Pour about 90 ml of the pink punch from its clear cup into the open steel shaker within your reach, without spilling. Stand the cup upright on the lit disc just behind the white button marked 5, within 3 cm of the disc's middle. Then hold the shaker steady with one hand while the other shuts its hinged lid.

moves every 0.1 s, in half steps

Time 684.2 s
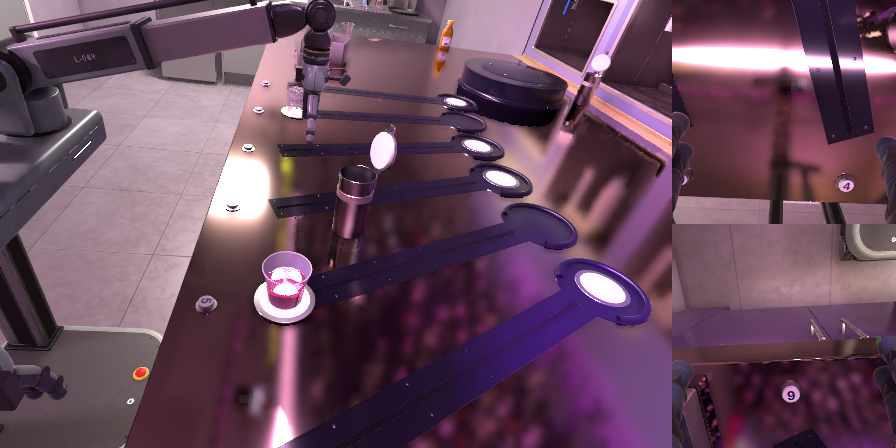C536 R437607293500600500495500600126t500425646i512574647m488574647e420552311 L497598483500600500505500400126t500575645i512426647m488426647e473543482

R500498500 L500498500
R503500506501504499500 L500500500497502500500
R507500513504508496500t500501500i500499500m500499500 L501500499496506498500t500499500i500501500m500501500
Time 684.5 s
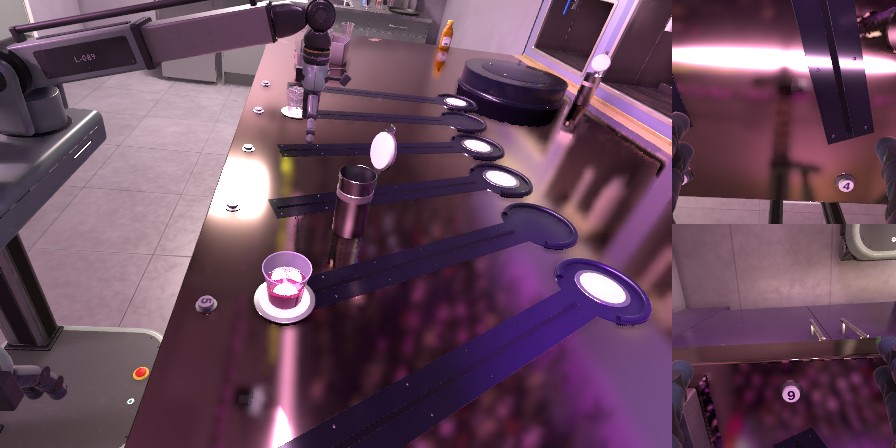C536 R437608293500600500496500600126t500425646i512574647m488574647e420552311 L497598483500600500505500400126t500575645i512426647m488426647e473543482

R515504527512518492500t500503501i500498501m500498501 L504504496490514498500
R526506542520530486500t500507503i500495502m500495502 L506506492483522497500
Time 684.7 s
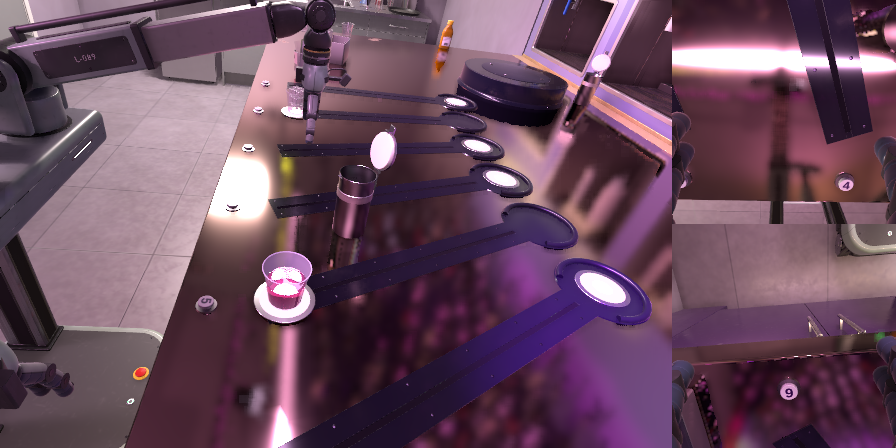C536 R438608295502600502499498600126t500426646i512573647m488573647e420553311 L497598483501600498502498400126t500574646i512427647m488427647e473543483

R535512557530544482500t500502501i500499501m500499501 L509510489475532494500
R542514568537554481500t500504501i500497501m500497501 L512514486469538491500t500499500i500501500m500501500
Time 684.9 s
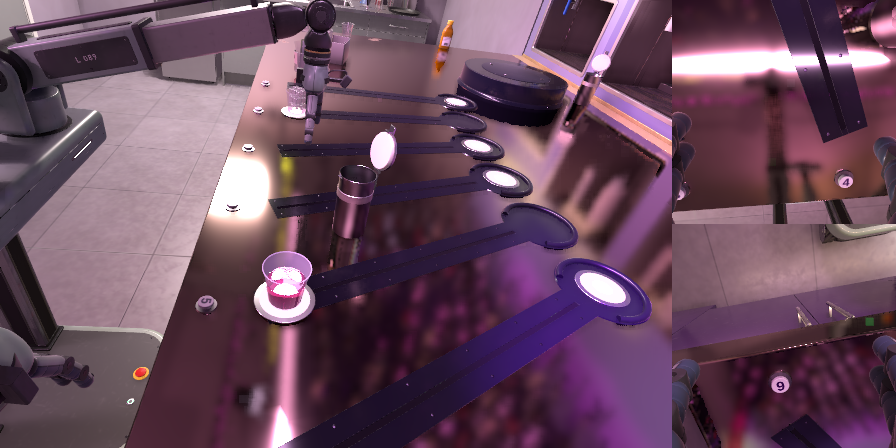C536 R440609299507599509510490599124t500430648i512571648m488571648e419554311 L498599482502600492494492400126t500574645i512427647m488427647e473544485

R545514573544558483500t500499499i500501499m500501499 L513516485465542486500
R546514578548560484500t500506501i500495501m500495501 L515518481464544485500t500499500i500501500m500501500
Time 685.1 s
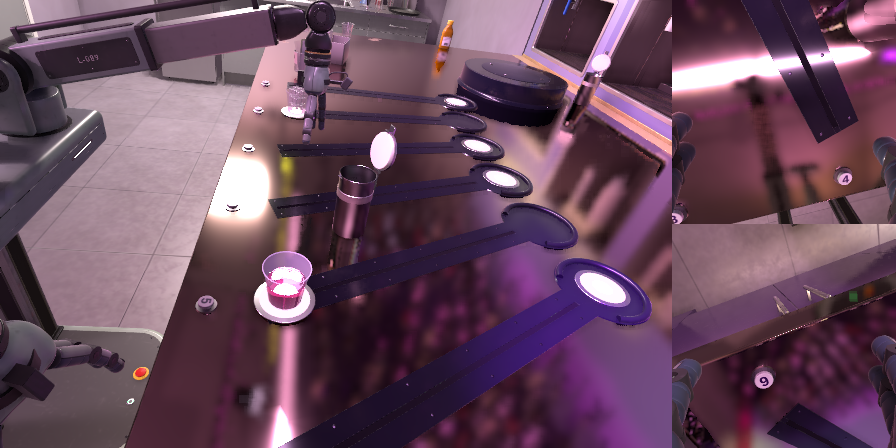C536 R444610305514597518525479594122t500431647i512570648m488570648e419556312 L499600480503598482482483403126t500573646i512428647m488428647e473546489

R546516578553560489500t500499499i500501499m500501499 L515518481462542481500
R546516575554560493500t500507501i500495501m500495501 L515518481462540478500t500499500i500501500m500501500
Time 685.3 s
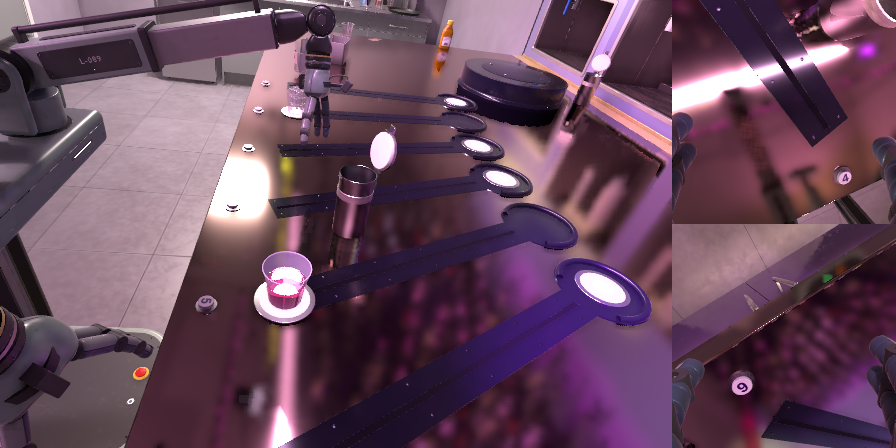C536 R448612312522593529539465585118t500433648i512568648m488568648e418559312 L500602478505596472469475408126t500573646i512428647m488428647e473549492

R545516573555560497500t500498499i500502499m500502499 L515518481462538475500t500497501i500502501m500502501
R544516572557558501500t500505501i500496501m500496501 L515520481462536472500t500499500i500501500m500501500
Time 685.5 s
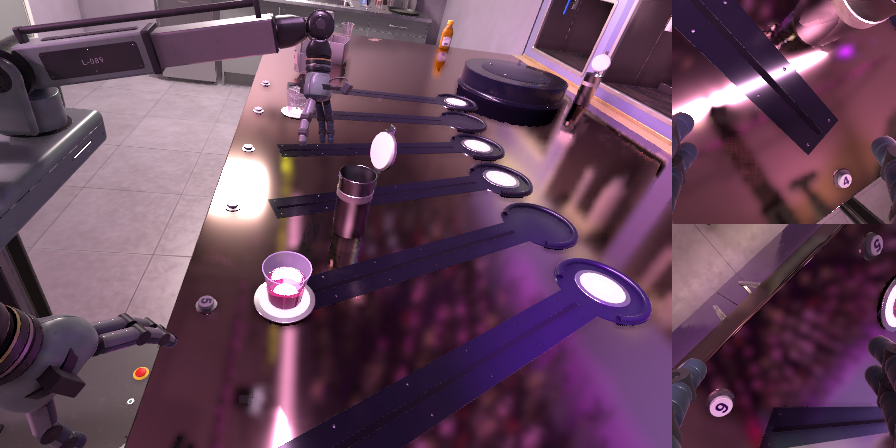C536 R451613317527589536549455575116t500434648i512568648m488568648e418563313 L501603477507593464460469414126t500572646i512429647m488429647e473552496

R544516572559556504500t500498499i500502499m500502499 L515520478463534469500t500498501i500502501m500502501
R542516570559554507500t500504500i500497500m500497500 L515522478461530468500t500495502i500504501m500504501
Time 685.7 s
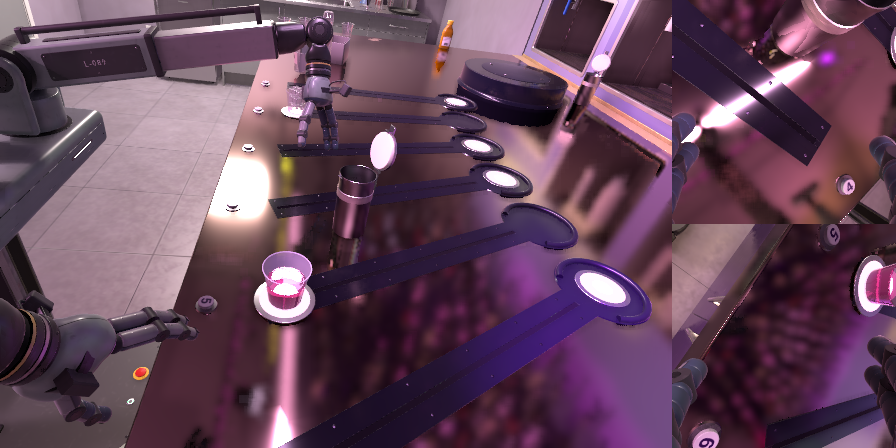C536 R456614324535581547563443553115t500435648i512567648m488567648e418568314 L503605474510586451446463424124t500571646i512430647m488430647e473556500

R542516568562552510500t500498499i500502499m500502499 L515522478461528465500t500498500i500501500m500501500
R542514568562550513500t500505500i500497500m500497500 L515522478461524462500t500495501i500503501m500503501
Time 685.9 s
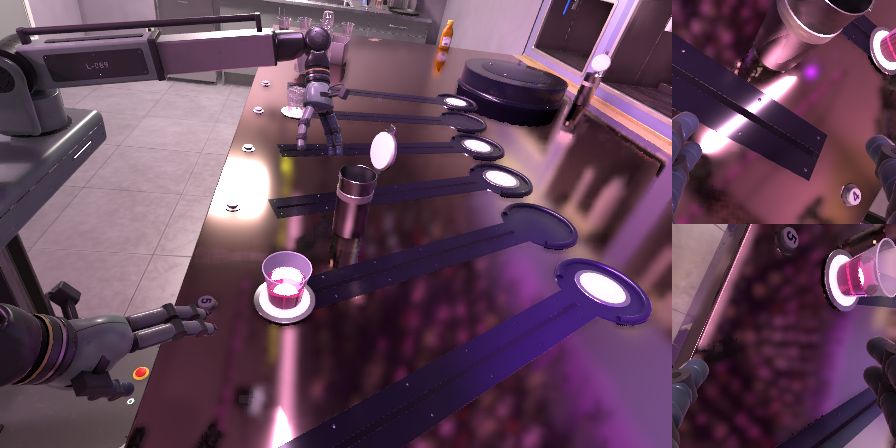C536 R460616330540573555571437532114t500436647i512566648m488566648e417572315 L504607472514579441437461433119t500568647i512432648m488432648e472561503

R541514566563548517500t500498499i500502499m500502499 L515522478463522458500t500501499i500499499m500499499
R539516567565546519500t500503500i500498500m500498500 L515524475464518457500t500496501i500504501m500504501
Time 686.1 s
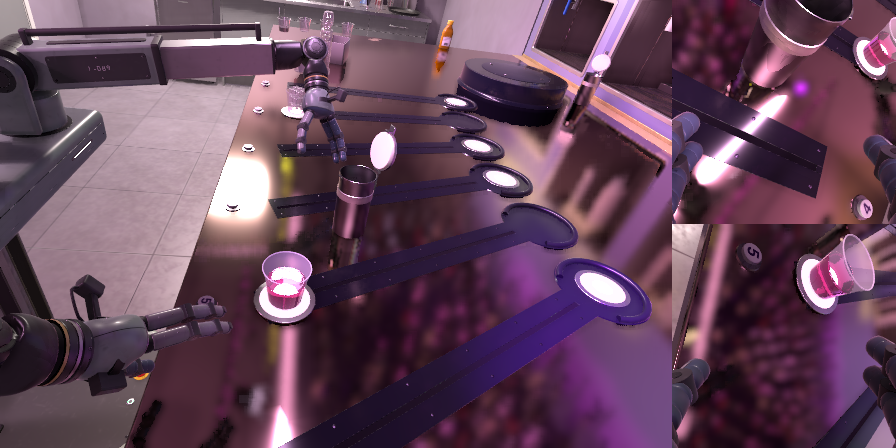C536 R463617336545565561577437510112t500437647i512566648m488566648e418577316 L506608470518571432428462442117t500567647i512432648m488432648e471567506

R539516565563542520500t500498499i500502499m500502499 L516524474464512454500t500501499i500499499m500499499
R539516565565540521500t500503500i500498500m500498500 L516524474466508452500t500496501i500503501m500503501
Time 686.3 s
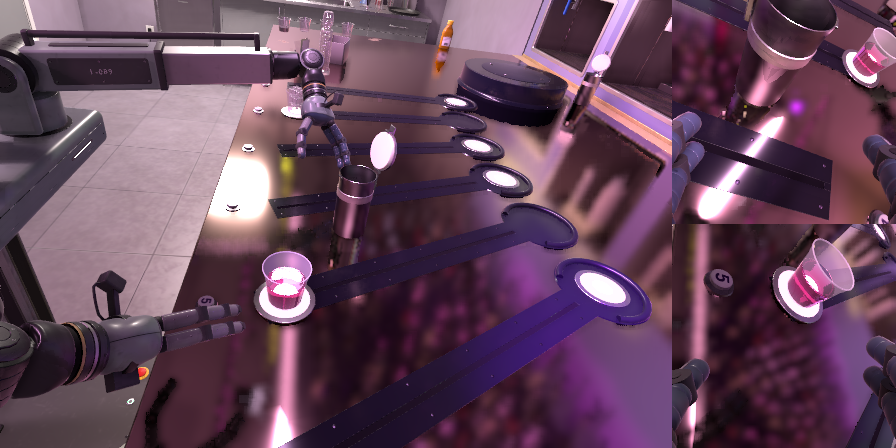C536 R467618342550556566580441489112t500437647i512566648m488566648e418583319 L507610467523561424421466449115t500566647i512434648m488434648e469574507

R539516565566538523500t500499500i500501500m500501500 L516526474467504451500t500501499i500499499m500499499
R539516565567538524500t500504501i500496501m500496501 L516526474469498450500t500496500i500503500m500503500
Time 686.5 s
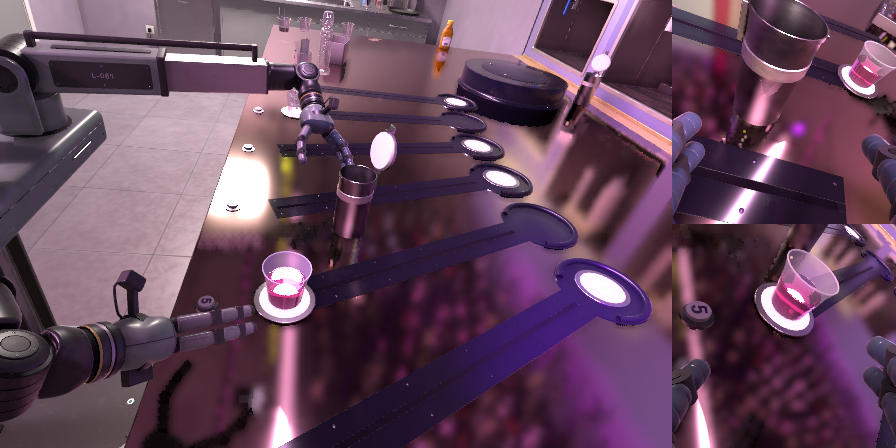C536 R470619347554547570582451470111t500437647i512566647m488566647e419588321 L509612465529550419416473453114t500565647i512434648m488434648e467581508

R538514563567534527500t500499500i500500499m500500499 L516526471472494450500t500501499i500499499m500499499
R537514562567532527500t500504500i500496500m500496500 L516526471473488451500t500496500i500503500m500503500
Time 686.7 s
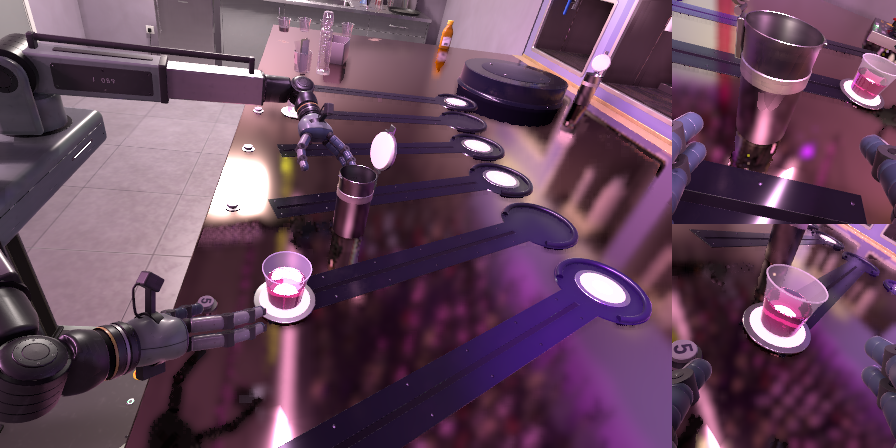C536 R473620352558537572581464453109t500438647i512564648m488564648e419594325 L511614462537538415413481454112t500564647i512435648m488435648e464589508

R533514555560528526500t500499499i500501499m500501499 L515524472477486456500t500503499i500499499m500499499
R527512549553524521500t500504500i500497501m500497501 L513522476481484460500t500503499
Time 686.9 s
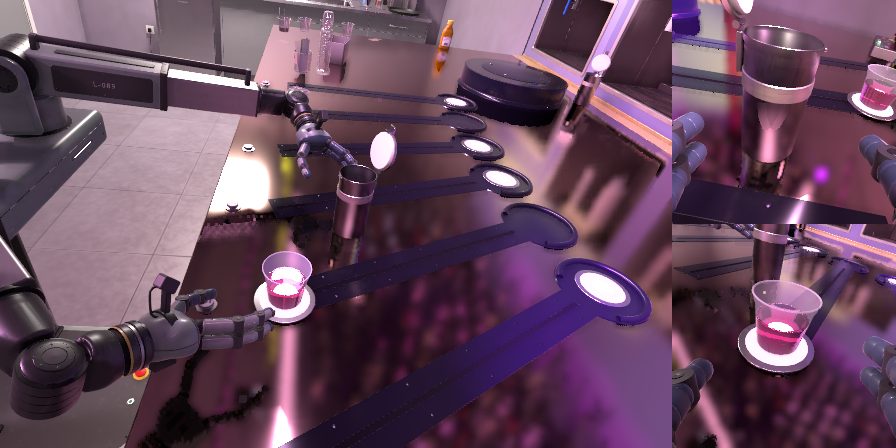C536 R476621357562529573579480442107t500439647i512563647m488563647e420599328 L512616460544527414413490452111t500563647i512436647m488436647e461596506

R522508537541518517500t500495498i500501499m500501499 L509516480488486470500
R515504527529512511500t500496499 L506512486491488479500
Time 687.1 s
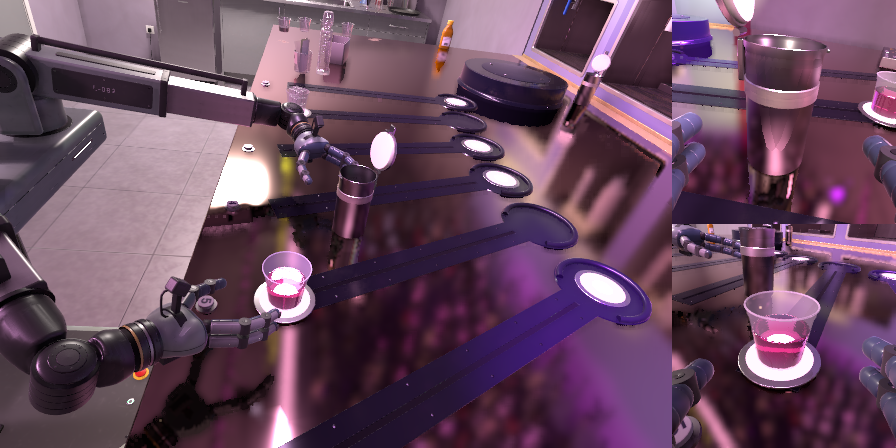C536 R479622361565523573576493435106t500440647i512563647m488563647e420603331 L513617458550519415414497449115t500566646i512434647m488434647e459602504

R510502516517506506500t500495499
R504500507508502503500 L500502497497496494500
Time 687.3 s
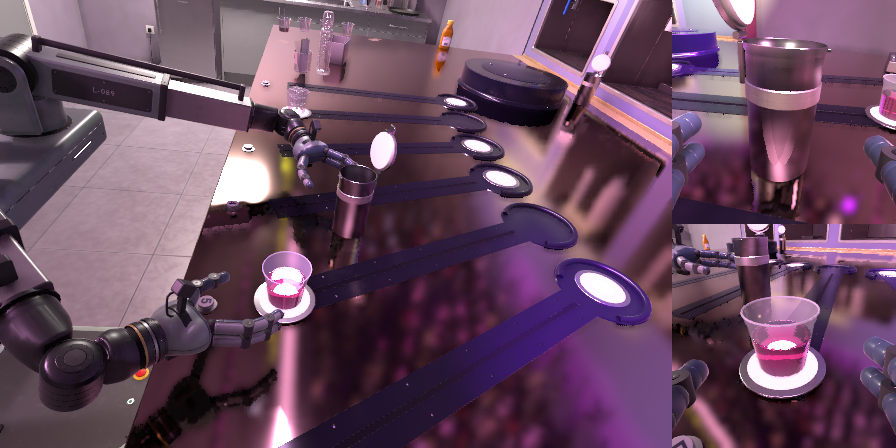C536 R480622362566519573574499433111t500436646i512564647m488564647e420604333 L514618457553515416416499446116t500567646i512434647m488434647e458604503

hold
L500498500
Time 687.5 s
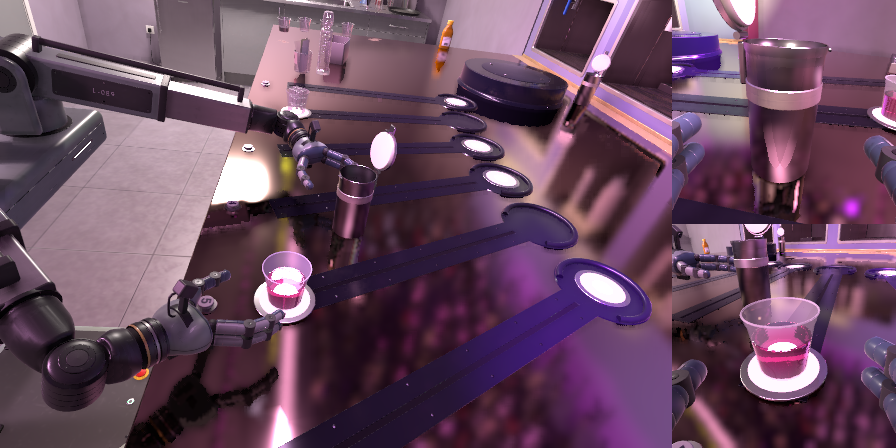C536 R480623363566519573574500433112t500435646i512564646m488564646e420605333 L514618457554514417416500446116t500567646i512434647m488434647e457605502

hold
hold
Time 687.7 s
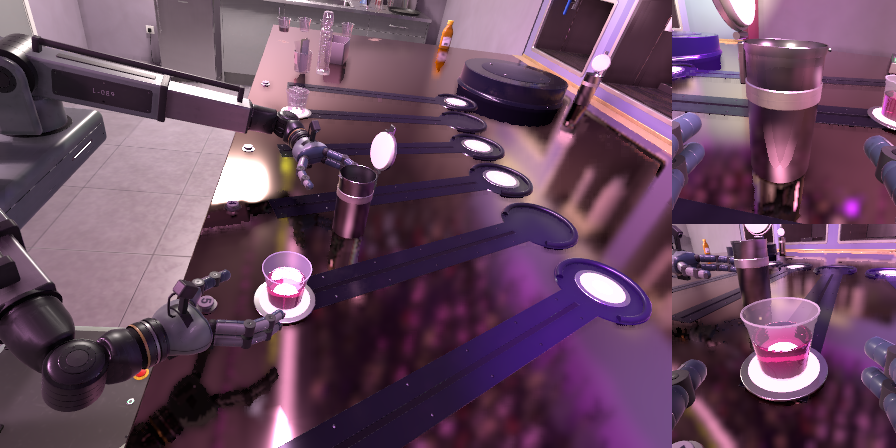C536 R480623363566519573574500433112t500435646i512564646m488564646e420605333 L514618457554514417416500446116t500567646i512434647m488434647e457605502

hold
hold
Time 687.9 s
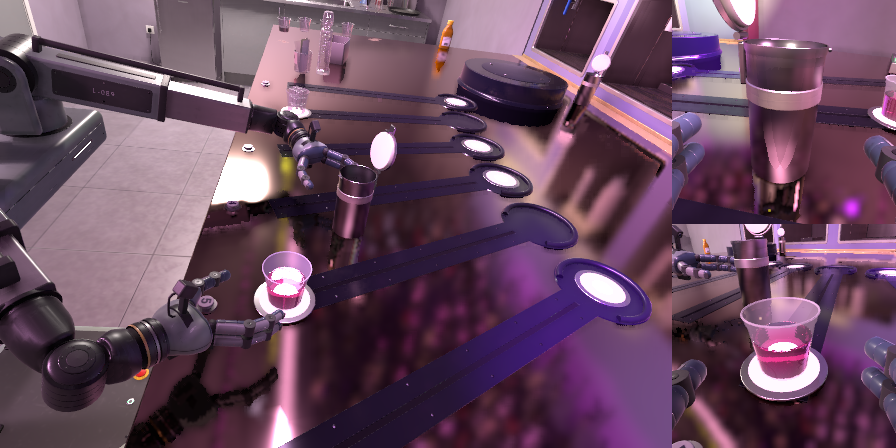C536 R480623363566519573574500433112t500435646i512564646m488564646e420605333 L514618457554514417416500446116t500567646i512434647m488434647e457604502

hold
R499496501
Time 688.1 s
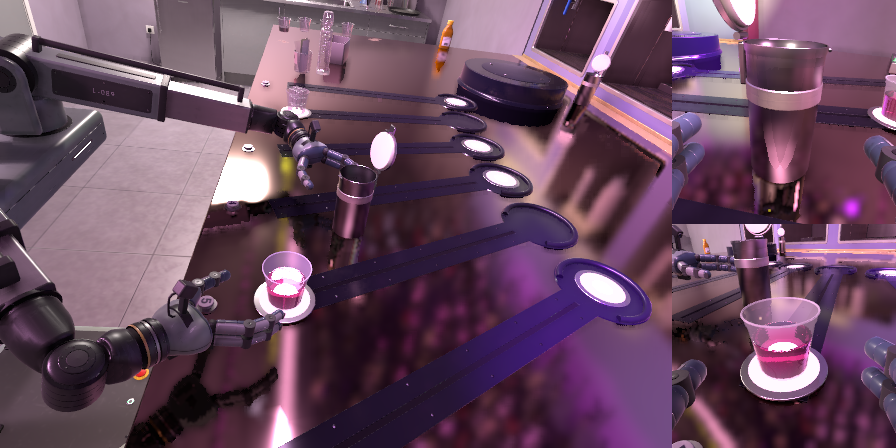C536 R480623363566519573574500433112t500435646i512564646m488564646e420605333 L514618457554514417416500446116t500567646i512434647m488434647e457604502

hold
hold
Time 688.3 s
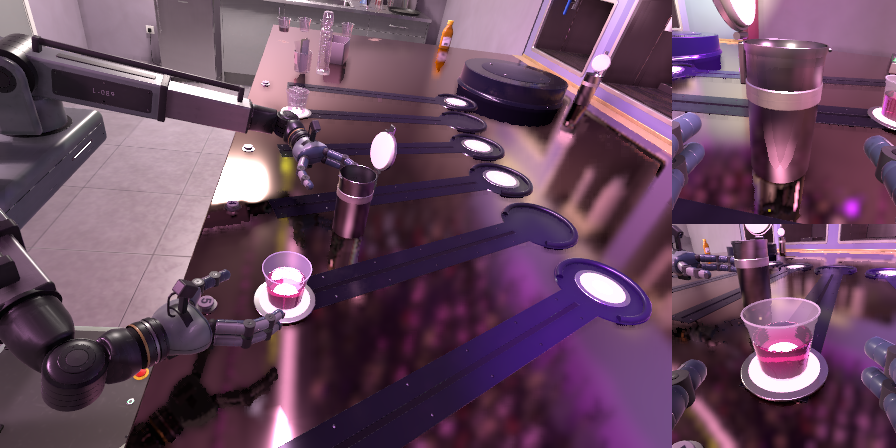C536 R480622363566519573574500433112t500435646i512564646m488564646e420605333 L514618457554514417416500446116t500567646i512434647m488434647e457604502

hold
R506502506 L503500494
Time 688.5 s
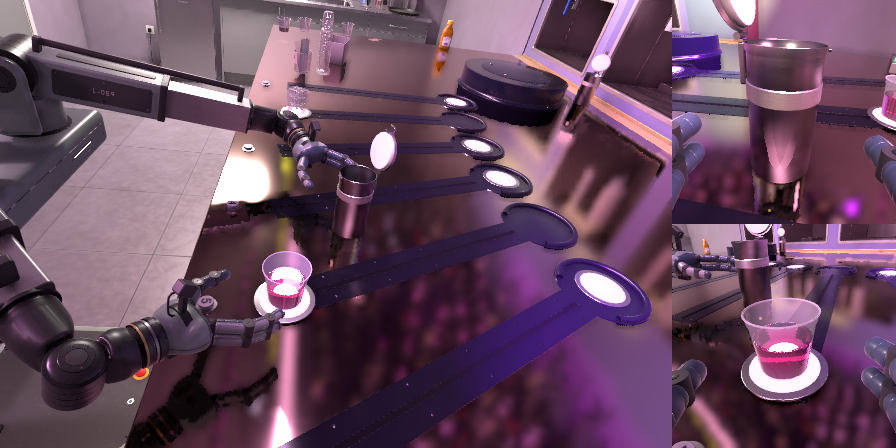C536 R480622363566519573574500433112t500435646i512564646m488564646e420604333 L514618457554514417416500446116t500567646i512434647m488434647e457604502

R511504512t500502500i500499500m500499500 L509504489t500499500
R517508517i500498500m500498500 L513508482t500495501i500503501m500503501
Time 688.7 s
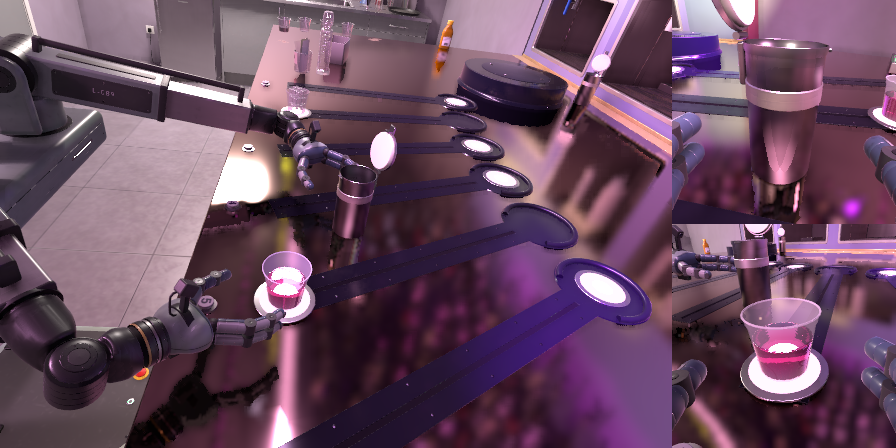C536 R480622363566519573574500433112t500435646i512564646m488564646e421605333 L514618457554514417416500446116t500567646i512434647m488434647e458605502

R521510522t500504500i500495500m500495500 L516512479t500496500i500504500m500504500
R523512525t500504501i500497501m500497501 L518514475t500497501i500502501m500502501
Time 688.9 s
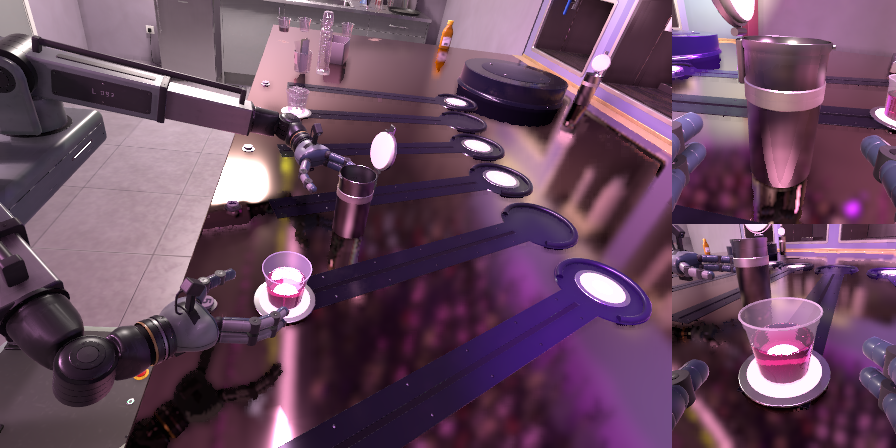C536 R482623365566519573574500433108t500437646i512562646m488562646e422605335 L516619455553514417416500446111t500564646i512436647m488436647e459606501

R526514530t500503500i500495500m500495500 L519514471t500498499i500503499m500503499
R528514532t500502500 L522514468i500504500m500504500
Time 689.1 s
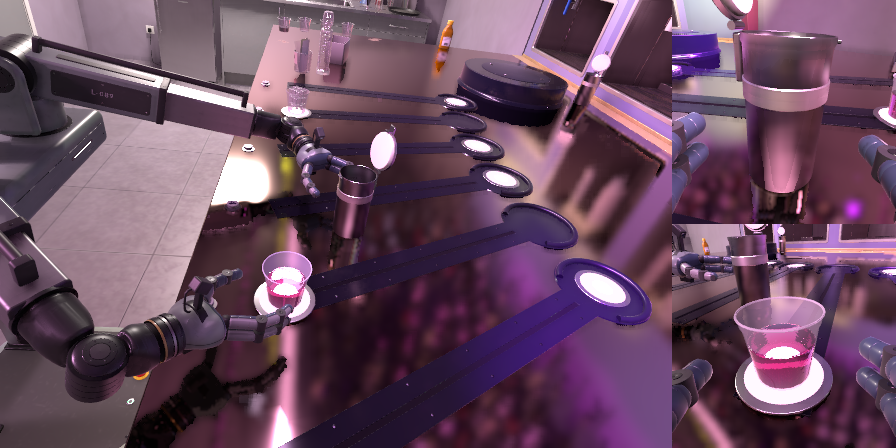C536 R484625367566519573574500433104t500439646i512560647m488560647e424607336 L517621453554514417416500446108t500563646i512437647m488437647e461607499

R528514532t500502500i500496500m500496500 L523514467t500498499i500503499m500503499
R530514532t500502500i500497500m500497500 L525514465t500498500i500504500m500504500
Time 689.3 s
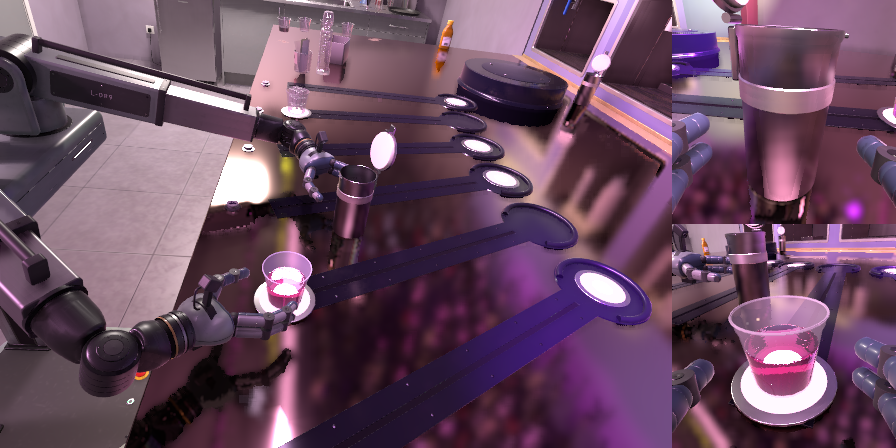C536 R486626370566519573574500433100t500440646i512557647m488557647e426608338 L519622450553514417416500446104t500561645i512440647m488440647e462608496

R530514532t500503500i500495500m500495500 L523514467t500497500i500505500m500505500
R529514530t500503500i500496500m500496500 L522514465t500497500
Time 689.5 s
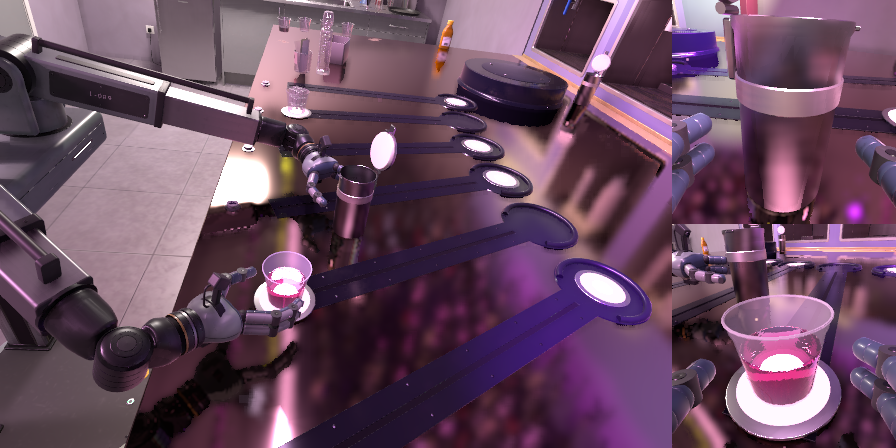C536 R488627372566519573574500433098t500441646i512556647m488556647e428609340 L521623448553514417416500446102t500560645i512441647m488441647e465609494

R525512529t500503500i500496500m500496500 L519512468t500497500i500504500m500504500
R522510526t500503500 L518510472t500497500
